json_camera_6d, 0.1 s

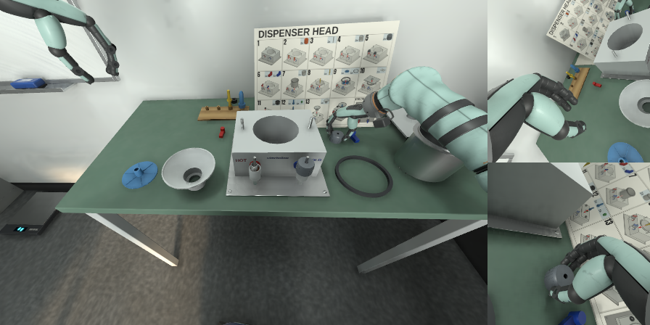R 296 -90 552, 5 67 75, -64 -55 54, 32, tips 13 15 105, 20 60 105, 5 60 105. L -246 -154 297, 5 66 75, -55 64 -53, 26, tips 12 -20 104, 21 -58 106, 5 -58 106. Base. Camera 393, -5 -66 -75
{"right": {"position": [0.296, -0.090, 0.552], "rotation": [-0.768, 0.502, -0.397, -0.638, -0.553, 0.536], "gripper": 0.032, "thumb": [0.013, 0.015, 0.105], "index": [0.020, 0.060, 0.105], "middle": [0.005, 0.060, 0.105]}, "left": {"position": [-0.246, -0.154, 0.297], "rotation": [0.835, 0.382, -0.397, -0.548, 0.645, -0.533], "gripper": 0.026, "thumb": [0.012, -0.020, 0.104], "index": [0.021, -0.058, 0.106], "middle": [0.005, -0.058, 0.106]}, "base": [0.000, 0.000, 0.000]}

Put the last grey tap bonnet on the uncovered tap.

{"right": {"position": [0.296, -0.090, 0.552], "rotation": [-0.768, 0.502, -0.397, -0.638, -0.553, 0.536], "gripper": 0.015, "thumb": [0.014, 0.029, 0.102], "index": [0.019, 0.055, 0.105], "middle": [0.005, 0.054, 0.104]}, "left": {"position": [-0.246, -0.154, 0.297], "rotation": [0.835, 0.382, -0.397, -0.548, 0.644, -0.533], "gripper": 0.026, "thumb": [0.012, -0.020, 0.104], "index": [0.021, -0.058, 0.106], "middle": [0.005, -0.059, 0.106]}, "base": [0.000, 0.000, 0.000]}
